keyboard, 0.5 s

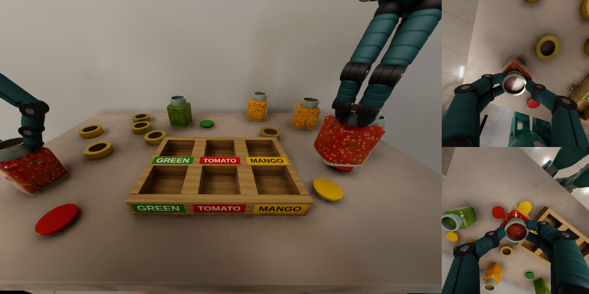R 179 63 182, 1 100 0, -79 1 -61, 31, tips 0 -24 144, 12 24 145, -12 24 146. L -300 114 176, 0 100 0, 94 0 34, 31, tips 0 24 144, 12 -24 145, -12 -24 146. Base. Head 0 35. Camera 193, 0 57 82, 100 0 0

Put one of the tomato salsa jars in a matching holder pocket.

R> a112 w31 q3 x15 L> x15
